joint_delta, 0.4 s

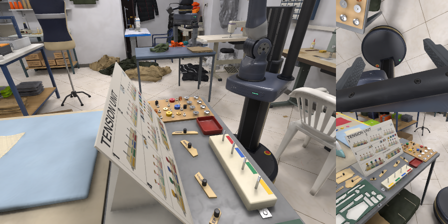R joints 34 17 82 0 81 -34, 396 -230 265, 0 0 -100, 0 -100 0, 110. Torso joints 520. Base. Camera 1140 407 419, -60 -62 -50, -71 70 -2

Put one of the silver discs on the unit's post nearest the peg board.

B574586520
